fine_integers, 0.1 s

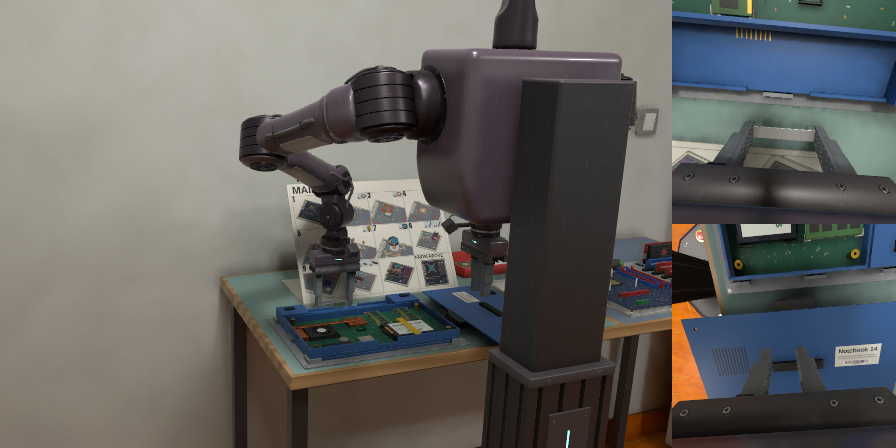R 281 -126 88, 0 0 -100, 100 1 0, 28. L 492 135 14, 0 0 -100, 0 100 0, 67. Base. Camera -911 690 570, 90 -36 -24, -36 -93 2
28096,-12596,8775,-22112,-22284,-20,2760,49153,13497,1426,-73,-31388,2,6691,0,0,0

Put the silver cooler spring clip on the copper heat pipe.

28100,-12602,8759,-22087,-22322,-12,2760,49171,13516,2345,-80,-31394,-1,5739,3,-9,2
